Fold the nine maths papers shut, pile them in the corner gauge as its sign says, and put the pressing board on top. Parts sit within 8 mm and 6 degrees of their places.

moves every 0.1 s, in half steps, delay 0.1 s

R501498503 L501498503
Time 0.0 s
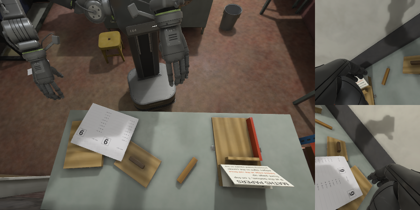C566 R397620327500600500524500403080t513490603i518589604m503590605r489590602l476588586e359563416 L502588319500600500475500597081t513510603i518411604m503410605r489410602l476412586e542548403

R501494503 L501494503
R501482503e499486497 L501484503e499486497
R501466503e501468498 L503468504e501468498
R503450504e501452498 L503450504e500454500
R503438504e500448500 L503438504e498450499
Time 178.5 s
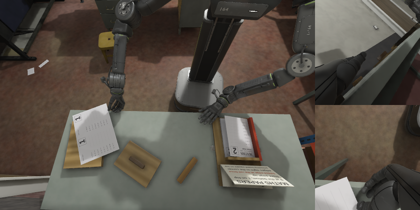C566 R427683328443550435533586537014t513526605i517553606m504553605r489553602l477555591e462606409 L553695317448571453553570548025t547413563i522379581m503373588r485378582l467397571e640627351

R483498494
R464500487
R455500483
R460498485498502504500
R475494492489502513500
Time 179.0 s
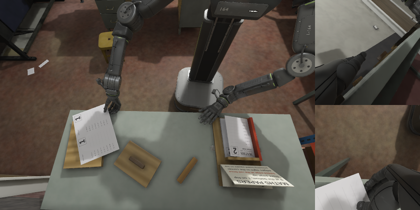C566 R420683325443550435533587537014t513526605i517553606m504553605r489553602l477555591e465608404 L553695317448571453553570548025t547413563i522379581m503373588r485378582l467397571e640627351

R487486498478502523500t500503500i500496500m500498500r501497500l500498500
R498484504469500527500t500505500i500494500m500495500r501495500l500496500
R505482504465500530500t500505500i500494500r500495500
R507482504466498528500t500505500i500494500m500495500r500495500l500496500
R506482501469498527500t500505500i500494500m500495500r500495500l500496500
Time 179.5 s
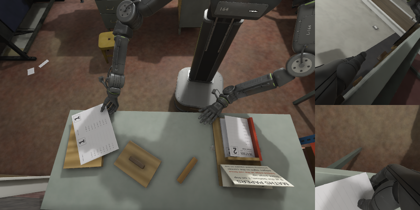C566 R418680325435524428516597518003t513531605i517547606m504548605r489548602l477551591e463608411 L553695317448571453553571548025t547413563i522379581m503373588r485378582l467397571e640627351

R504482502473498523500t500505500i500495499m500495500r500495500l500496500
R504482502480500517500t500503500i500497499m500499500r500496500l500495500
R503478504485500513500t500506497i500496498m500500499r500494500l500492500
R504470502488500510500t501510496i500494498m500499499
R510456507492500507500t501512495i499492497m500498499r500498499l500496500
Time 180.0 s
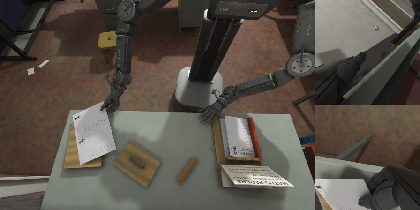C566 R418675325433505426503600504000t513534605i518544606m504544605r489541603l477542592e462610416 L553695317448571453553570548025t547413563i522379581m503373588r485378582l467397571e640627351

R524446510493498505500r501497499
R552446516495494506500t501512495i499492497l500499500
R579452516496488507500r500498499
R599466512497478505500r500498499
R606478505498468504500
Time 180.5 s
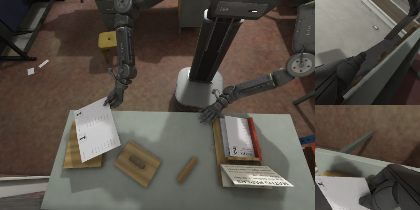C566 R430665327438500421499600500000t513534604i517544606m504544604r489540603l477540591e459604424 L553695317448571453552571548025t547413563i522379581m503373588r485378582l467397571e640627351

R608488502499460502500
R606492498502458501500
R604494497502456501500 Lm500498497
R604496497501456503500
R607498499501456503500
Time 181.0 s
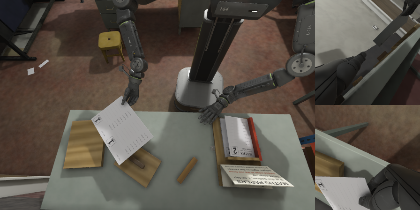C566 R454663326465500406498600500000t513534604i517544606m504544604r489541603l477540591e458601427 L553695317448571453552571548025t547413563i522379581m503373588r485378582l467397571e640627351

R614498500499458502500
R616498499499458502500 Lm500498497
R618498500499458502500
R616498499501456503500
R616498499501456503500
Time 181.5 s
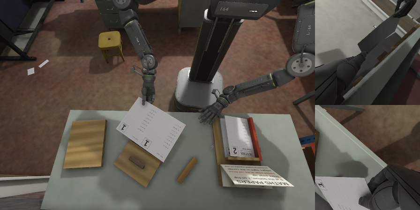C566 R480663326496500400496600500000t513534604i517544606m504544604r489541603l477540591e458603427 L553695317448571453552570548024t547413563i522379581m503373589r485378582l467397571e640627351

R610498498501460503500
R603498499499462502500
R588498498499468502500t500511496r501497499
R569498500499474502500
R544498501500484500500
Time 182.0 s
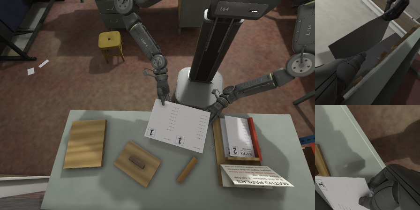C566 R501663325522500402495600499000t513534604i517544606m504543604r490540603l477540591e460606423 L553695317448571453553570548024t547413563i522379581m503373589r485378582l467397571e640627351

R521498502500492500500
hold
hold
hold
R518494500500498500500 L521474499504498497500
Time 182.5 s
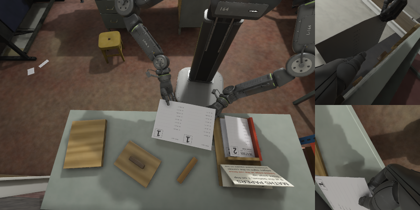C566 R504663325526500403495600499000t513534604i517544606m504543604r490540603l477540591e460606423 L553695317448571453553570548024t547413563i522379581m503373589r485378582l467397571e640627351

R536490495 L543448499508498493500
R560486491502496501500 L569424496510498489500
R572484489501494503500 L584420496510498489500e597422474
R571484490501494503500 L580428495509498491500
R563488490501494503500 L571440497508500493500
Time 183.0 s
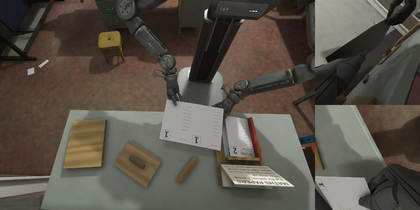C566 R515661323529501404494600499000t513534604i517544606m504543604r490540603l477540591e462610418 L566682316454577456556563553025t547413563i522379581m503373589r485378582l467397571e657615346

R554490493 L562452497507500495500
R553490492500496500500 L562454497507500495500
R565490490500494500500 L574442494508500493500
R584490488502492501500 L586426493510500489500
R596490485501492503500 L588412489511500487500
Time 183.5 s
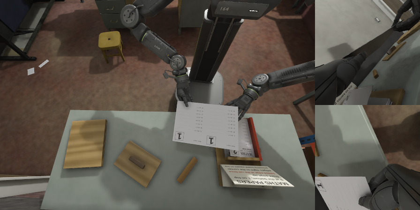C566 R529659321533502405493600499000t513534604i517544606m504543604r490539603l477540591e467615411 L582670315459582461560557557025t547413563i522379581m503373588r485378582l467397571e673601348

R601492485501492503500 L580406486512502488500
R600496486501492503500 L565408485512502488500
R600498486501492503500 L549416486512500490500
R599502488501492503500 L535428488511500487500
R599502488501492503500 L524442487511502487500
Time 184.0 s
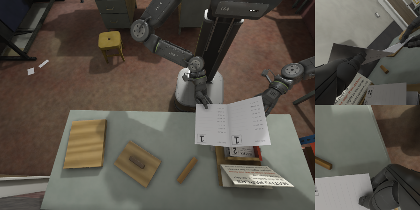C566 R551658317538503408491600500000t513534604i517544606m504543604r490539602l477540591e478624398 L596652312466589469564546561025t547413563i522379581m503373588r485378582l467397571e687582353

R599502488502490501500 L515462487511506487500e491426491
R600504486502490501500 L509480486512506488500e478440485
R599508484502492501500 L505504480511506487500e471452477
R594514481503494504500 L503526475511506486500
R574528480503496504500 L501550476511508486500
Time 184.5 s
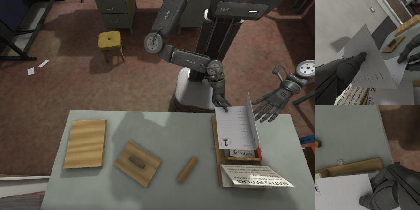C566 R573660313544505410490599500000t513534604i517544606m504543604r490539602l477540591e494631387 L598649308474594478571535561025t547413563i522379581m503373588r485378582l467397571e683570350

R548546483505498503500 L495570478511508487500
R526552488505498503500 L488574483511508487500
R512548493505498503500 L480570490509508486500
R504546491507500504500 L479552498510506485500
R504546491509500504500 L481536506511506483500
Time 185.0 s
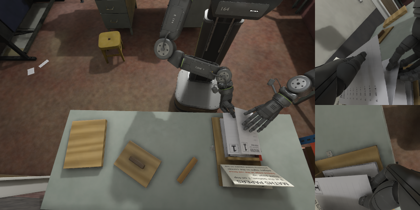C566 R580670310545509411487599504000t513534604i517544606m504543604r490539602l477540591e502633384 L596664305482598487578522559025t547413563i522379581m503373588r485378582l467397571e672574342

R503540490511500505500 L488522507509504486500
R504528493514500507500t500508498i500493498r500498499 L493514505507504490500
R504516495516500508500t500503499i500498499r500499500 L496510503504502495500
R504506495520500510500t500499500i500501500m500501500r500501500l500501500 L499504502
R505502498523502507500m500502500r500502500l500502500
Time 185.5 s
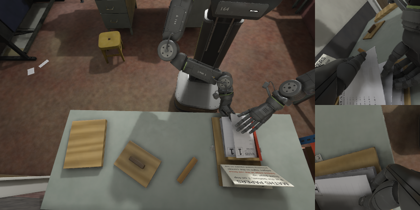C566 R581677308544521412482597515000t513532605i518543606m504543604r490539603l477540591e506632380 L595668306488599493580514558025t547413563i522379581m503373588r485378582l467397571e664571339

R505500498528502502500t500499499i500506501m500503500r500503500l500503500
R505500498530504499500t500499499i500505500m500503500r500503500l500503500 L501500503
R509498500528504498500t500495499i500510500m500507500r501507500l499507500
R521498512522504500500t500493500i500510498m500509501r501508499l499510500 Lm500498497
R533498527516502503500t500495500i500510499m500510501r500507499l500508500 L500500500
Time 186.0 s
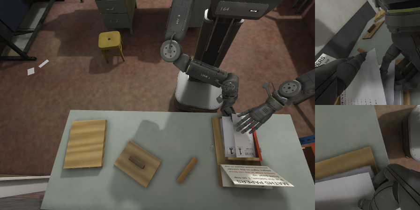C566 R583678308541538417482592534009t513527604i517550606m504548603r490547602l476548591e510629375 L595668306488599493580514558025t547413563i522379581m503373588r485378582l467397571e664571339

R541498544i500503499m499509502r499506500l501507500 L500504500501500498500
R537498556t500500501m499508502 L498512499
R520494559496500498500i500498500m500500501e498524523 L498538499500498496500m500498497
R500492555491500496500t500501500m500497500e478524532 L497566496
R485492544487500494500m500496500e467518531 L500584496504500493500
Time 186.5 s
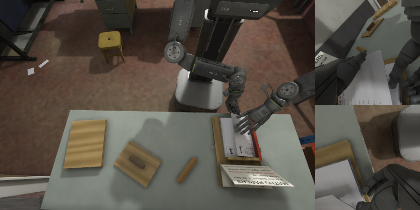C566 R589677319541540418482592536016t513525605i517553605m503555606r489553602l477555591e511632378 L595674305490599493580512559025t547413563i522379581m503373588r485378582l467397571e662576338

R477492533489500495500 L501584494508500488500e450550484
R472492522491500496500 L507564495507500490500e459534489
R465492516493500496500 L513542495
R461492512493500496500 L514520489
R456490508 L512508484m500499499
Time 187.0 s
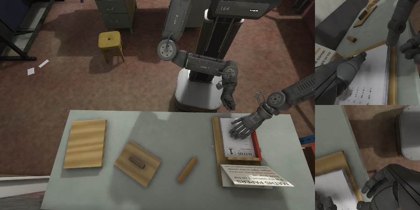C566 R583676324542533415485594529014t513526604i517553605m503553606r489553602l477555591e503633383 L597687304495600497581506559025t547413563i522379581m505372587r485378582l467397571e657584336

R451492500496500498500 L506502474m499499498
R449494495 L504502469m498499499
R462496495498500499500 L501500476m497500499
Lm497500499
R493498501 Lm497503502
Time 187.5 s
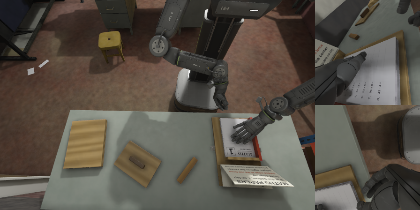C566 R574674323542531415486595528014t513526604i517553605m503553606r489553602l477555591e495630386 L598688298495600497581506559026t547413563i522379581m505371586r485378582l467397571e657586337

Lm497500498
Lm497500498
Lm497499497
Lm497500497
Lm496500496
R499500502 Lm497501498
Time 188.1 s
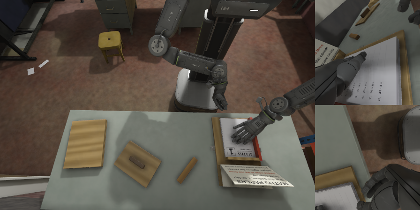C566 R574674323542531415486595528014t513526604i517553605m503553606r489553602l477555591e495630386 L598688298495600497581506559026t547413563i522379581m502371584r485378582l467397571e657586337

Lm499500498
Lm501497499
Lm502497499
Lm502499501
Lm501503504
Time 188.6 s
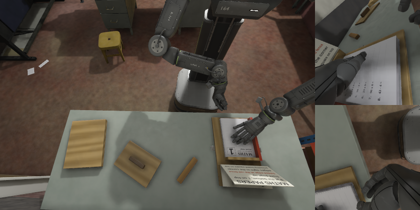C566 R574675323542531415486595528014t513526604i517553605m503553606r489553602l477555591e495630386 L598688298495600497580506559027t547413563i522379581m503368582r485378582l467397571e657586337

R489498499502506496500t500494500i500506500m500506500r500506500l500506500 L499494502498500504500m501503504
R473498496502518492500t500488500i500511500m500512500r500509500l500511500 L496486503492498512500
R455496491503530488500r500509500 L489468508487492518500
R445496489503538486500r500507500l500506500 L476446517481484520500e526484506
R439496488503542484500 L482434533484484519500e524468505
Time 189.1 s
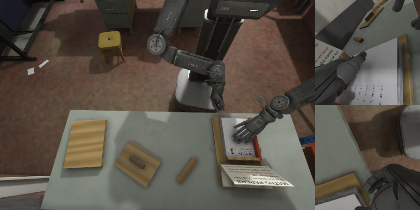C566 R567674322531531410496595531036t513515604i517564605m503564606r489563602l477566591e493631389 L596683299487599490577516562026t547413563i522379581m504371586r485378582l467397571e662586338

R437496487504542482500 L504436551489488513500e537458511
R437494487504542482500 L529444568494494508500
R439494488503544484500 L544452584496496505500
R439494488503544484500 L547460594498494504500e572478540
R440494486502544483500 L545474604498494504500e573502547
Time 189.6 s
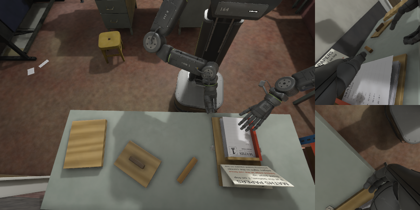C566 R553673318505531405519593531038t513514604i517564605m503565606r489565602l477566592e489632394 L600671313481597483571525565026t547413563i522379581m504371586r485378582l467397571e674578343

R440496486502544483500 L537488611498494504500e576526555
R440496486502544483500 L530498617498492504500e576550564
R440494486502542481500 L524502616498492504500e572562571
R442494487502542481500 L521506617498490504500e565570576
R442494487502542483500 L514508613496490503500e551574574
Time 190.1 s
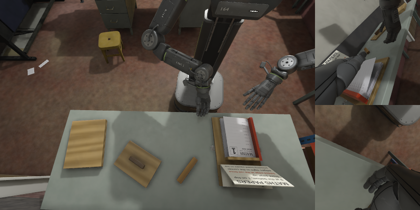C566 R539672315479534408540588524038t513514604i517564605m503565606r489565602l477566592e487632398 L607670338480596480566529569026t547413563i522379581m504371586r485378582l467397571e690588357

R440494486502544483500 L510512607496490503500e539568566
R441494484502544483500 L505514596497492501500e521562553
R443494485502544483500 L501514580499492502500e511554541
R443494485500542482500 L499510557e503538526
R444494486499542484500 L498506532e502522514
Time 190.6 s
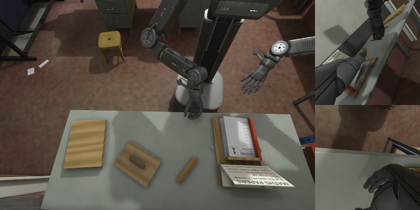C566 R525672312455540420557582509038t513514604i517564605m503565606r489565602l477566592e486633399 L608673357480595477561531573026t547413563i522379581m504371586r485378582l467397571e695601368

R444492486499544484500
R444492486499544484500
R444492486499544484500
R446492487499542484500
R446492487499542484500
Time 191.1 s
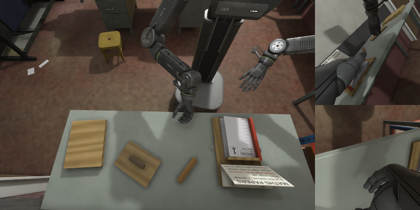C566 R512670309437546438566574488038t513514604i517564605m503565606r489565602l477566592e486633399 L608673359480595477561531573026t547413563i522379581m504371586r485378582l467397571e695602369

R447492485499544484500
R449492486498544486500
R449494486498544486500
R448492488496544485500
R448492488496544485500
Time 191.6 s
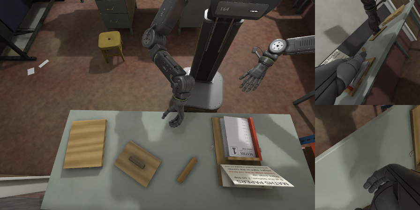C566 R500669306426554460567566464038t513514604i517564605m503565606r489565602l477566592e488633397 L608673359480595477561531573026t547413563i522379581m504371586r485378582l467397571e695602369

R449492491495544487500
R449492491495544487500e514504489
R450492493494544486500
R451492496492542485500
R450492498491542487500
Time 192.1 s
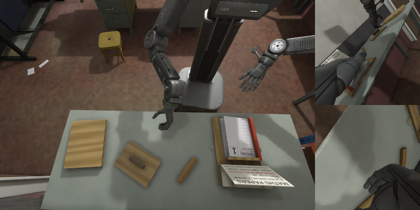C566 R489668305423562484558556441038t513514604i517564605m503565606r489565602l477566592e490633395 L608673359480595477561531573026t547413563i522379581m504371586r485378582l467397571e695602369

R449492500488542488500
R448490501488544488500
R450492502488542488500
R449490504486542487500
R451492505486542489500
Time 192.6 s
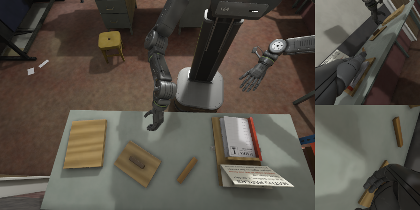C566 R478667306427569503540545421038t513514604i517564605m503565606r489565602l477566592e490633394 L608673359480595477561531573026t547413563i522379581m504371586r485378582l467397571e695602369

R452492508484542488500
R453492510484542488500
R452492512484542488500
R452492512483542489500
R454492513483542489500
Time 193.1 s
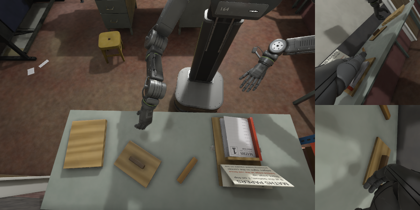C566 R468666308438576516516532407038t513514604i517564605m503565606r489565602l477566592e490634395 L608673359480595477561531573026t547413563i522379581m504371586r485378582l467397571e695602369

R453492515483542489500
R454490517482542491500
R454490517482540491500
R455490518482540491500
R455492518482540491500
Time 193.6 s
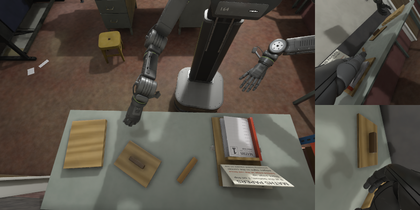C566 R458664311450584523487519403038t513514604i517564605m503565606r489565602l477566592e490634397 L608673359480595477561531573026t547413563i522379581m504371586r485378582l467397571e695602369

R457492519482542491500
R457492519481542493500
R458492522481542493500
R458492522481542493500
R460492523483540494500
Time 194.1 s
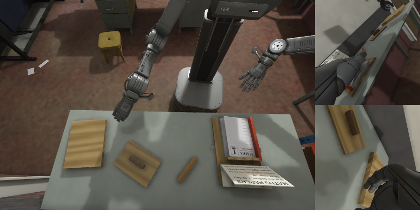C566 R449663315464590524458507410038t513514604i517564605m503565606r489565602l477566592e490635398 L608673359480595477561531573026t547413563i522379581m504371586r485378582l467397571e695602369

R463492522483538494500
R469492518485534495500
R474492516487528496500
R483494512492520498500
hold
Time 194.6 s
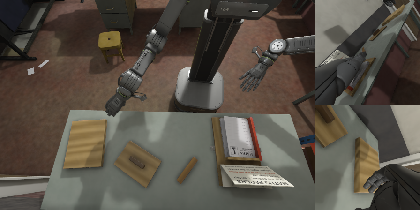C566 R442662319473594522438500422038t513514604i517564605m503565606r489565602l477566592e490635398 L608673359480595477561531573026t547413563i522379581m504371586r485378582l467397571e695602369

R498498504498504499500
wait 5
L499500502
hold
hold
L501500503
hold
hold
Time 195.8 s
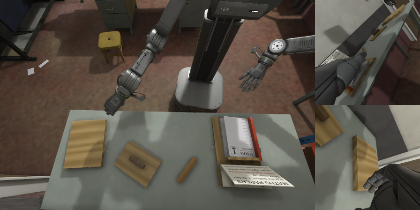C566 R442662319474594522436500423038t513514604i517564605m503565606r489565602l477566592e490635398 L608673359480595477561531573026t547413563i522379581m504371586r485378582l467397571e695602369

B503501502
B512503506
R500500500 B525507512
B537511518
B546514522
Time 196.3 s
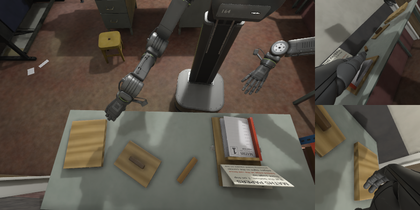C566 R447661305473594520439500421038t513514604i517564605m503565606r489565602l477566592e493635385 L611673350481595476558531575026t547413563i522379581m504371586r485378582l467397571e698602363

B550516525
B551516526
B548515524
B542513521
B532510516
